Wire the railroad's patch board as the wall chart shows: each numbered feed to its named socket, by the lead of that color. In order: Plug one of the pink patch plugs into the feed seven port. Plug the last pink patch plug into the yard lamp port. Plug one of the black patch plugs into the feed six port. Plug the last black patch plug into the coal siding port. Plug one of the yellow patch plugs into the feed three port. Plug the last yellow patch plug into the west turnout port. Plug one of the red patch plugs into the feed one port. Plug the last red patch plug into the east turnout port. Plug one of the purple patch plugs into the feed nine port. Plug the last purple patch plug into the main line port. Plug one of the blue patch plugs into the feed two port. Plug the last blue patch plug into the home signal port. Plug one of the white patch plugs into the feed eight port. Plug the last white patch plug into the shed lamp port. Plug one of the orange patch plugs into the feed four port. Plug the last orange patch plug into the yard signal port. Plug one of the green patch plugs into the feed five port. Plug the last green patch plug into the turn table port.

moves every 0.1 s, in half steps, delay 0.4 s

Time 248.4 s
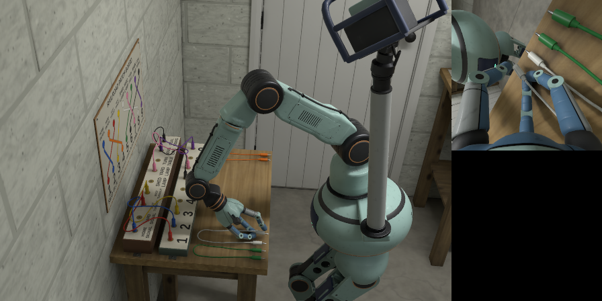C535 R528807575571570492430571507018t500463651i506503646m494503646e530691594

Rt500508499
Rt500508499
Rt500508499
Rt500509498
R500498500t500511496i499498499m501498499
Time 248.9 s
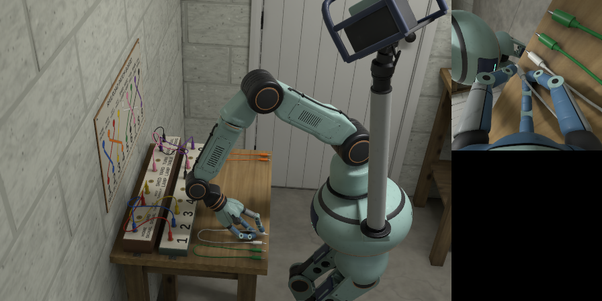C535 R528807575571570492430571507011t500474650i506503646m494503646e530691594

R500492500t500512495i498497499m501496499
R500484500t500512495i498495498m501494498
R500478500t500512495i497493497m502493497
R500472500t500511495i497492497m503492497
R500466500t500511495i496492496m504492496
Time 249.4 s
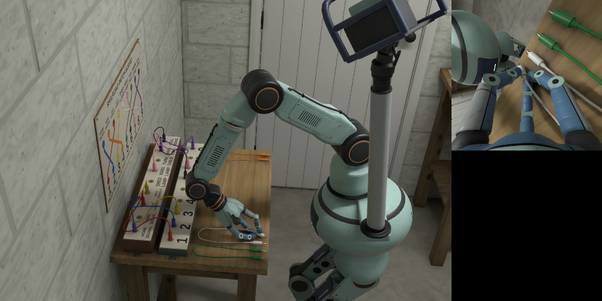C535 R528807575571570492430571507007t500482649i506505646m494505646e530691594

R500468500
R500474500
R500484500
R500492500
hold
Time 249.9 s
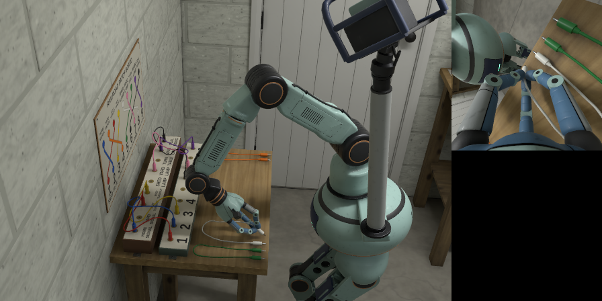C535 R528801575570571492430571507003t500488647i507502646m492503646e533687595

hold
hold
R500490500
R500476503
R500454517493498502500
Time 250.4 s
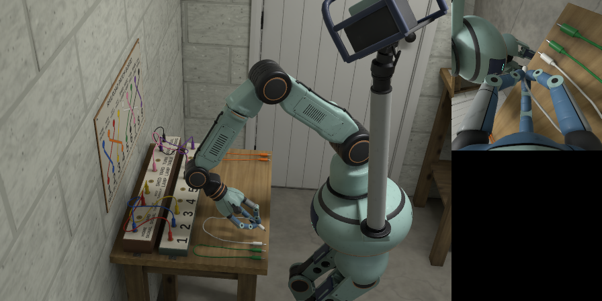C535 R528797575571570492430571507002t500488647i507502646m492503646e535685595

R499438538486494503500
R501438574476490510500
R500450603466486518500
R498464626462482525500
R494478636464480529500
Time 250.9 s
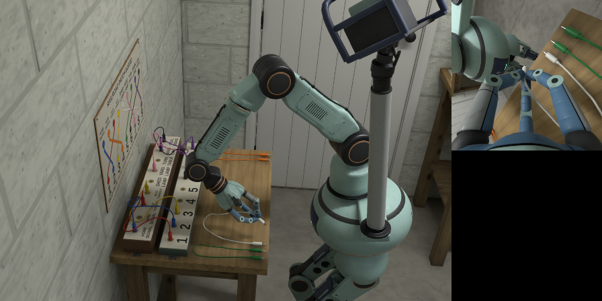C535 R528790577570571490429570504002t500488647i507502646m492503646e538681597

R485488633469476534500
R478492629472472540500
R467492624478464543500
R458494618482456544500
R445496611488448544500
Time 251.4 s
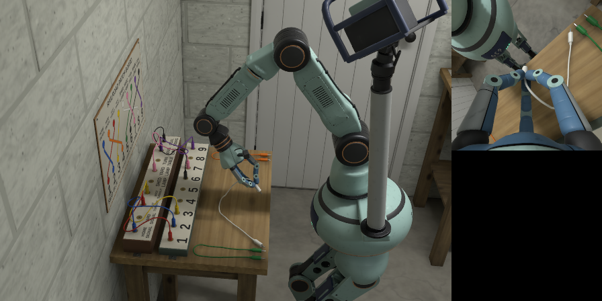C535 R527780607556579476418551474002t500488647i507502646m492503646e551669614

R432496607492442545500
R421498602498436542500
R414500595501430540500
R404502588505426538500
R400504584508424535500
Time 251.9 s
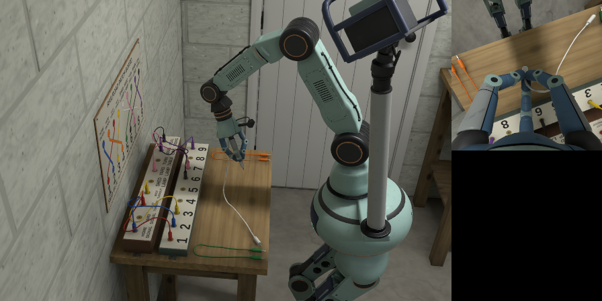C535 R516778638531592477424509436002t500488647i507502646m492503646e558665625

R409504571510428530500
R425508555510438524500
R451514533507460515500
R475524517506480508500
R489534506503492506500
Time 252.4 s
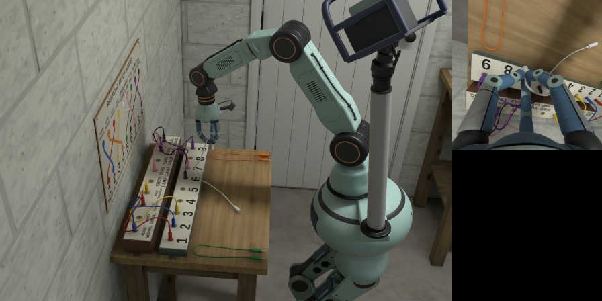C535 R492778663508599491480493402002t500488647i507502646m492503646e552671632

R497538500
R497530500
R494522500
R489516500
R483512503
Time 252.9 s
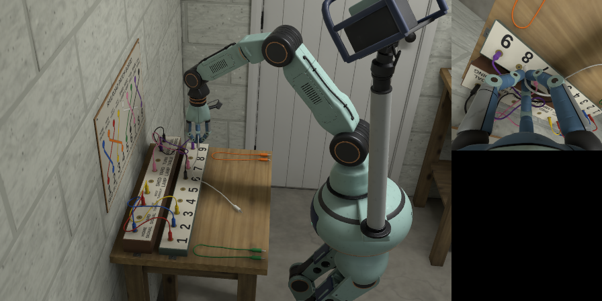C535 R482784670500600497507497400002t500488647i507502646m492503646e547676636

R479508505
R479506505
R483502503
R489500503
R493500502
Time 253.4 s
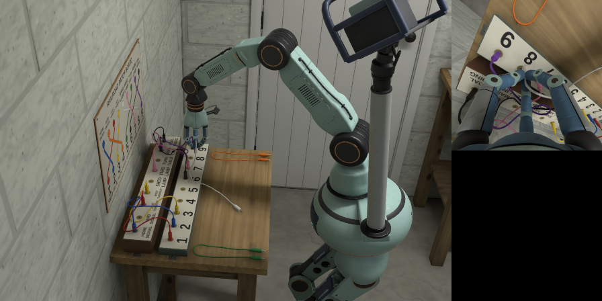C535 R480789671500600497506497400002t500488647i507502646m492503646e544679637

hold
hold
hold
R500502497
R499506496
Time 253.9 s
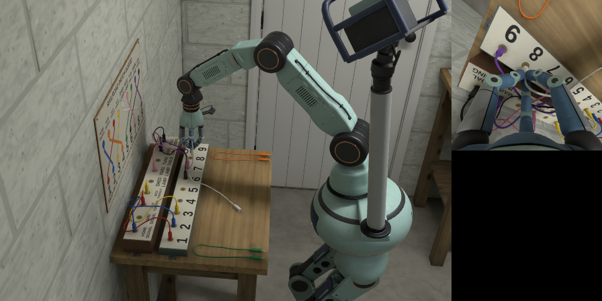C535 R476789672500600497506497400002t500488647i507501646m492503646e541682638

R496510496
R496510496
R497508497
R497508497
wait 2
Rt500504499i497503499m505500498
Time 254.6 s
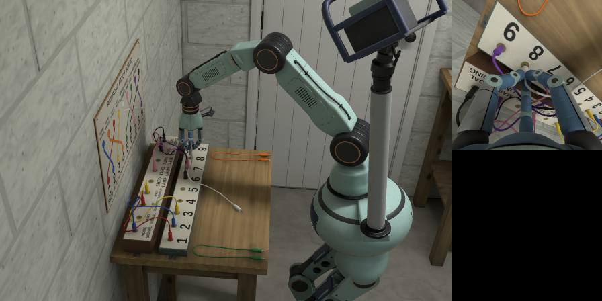C535 R475791671500600497506497400002t500488647i507501646m492503646e540683638

Rt500506499i495504499m507501497
Ri495503498m508500496
Rt500506498i493500497
R500502500i493497496m506495496
Rt500504497i494495496m504493496
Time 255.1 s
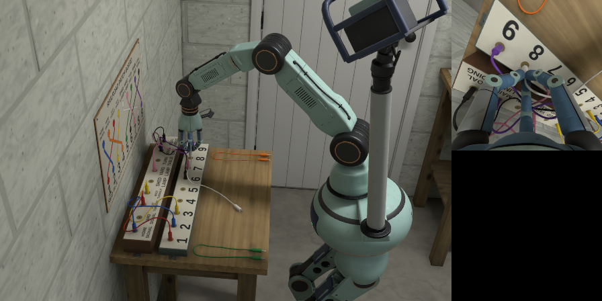C535 R475792670500600497506497400003t500488647i507502646m492503646e540683638

Rt500503499i499497499m501496499
R500506500t500508496i493494495m507493495
R500510500t500513493i487491491m514490491
R501512501t500515492i485490490m516489489
R501514501
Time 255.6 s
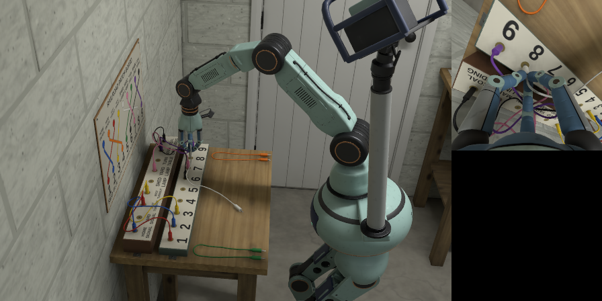C535 R475792670500600497506497400003t500491647i506506646m493507646e540683638

R501514501
R500516500
R500520500
R501522499
R501522499
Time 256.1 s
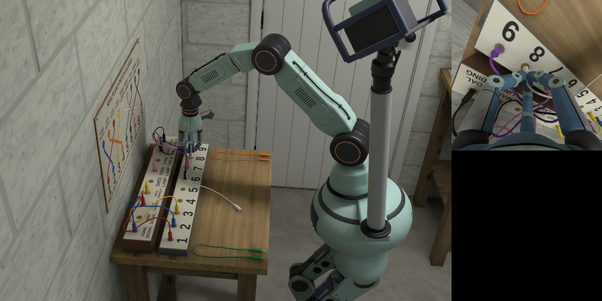C535 R475794671499600497506497400001t500491647i506505646m494506646e539684638

R501524499
R499500501500500500500t500513493i487491491m514490491
R500500500t500509496i492494496m508493495
hold
Rt500510495i491493494m509492494
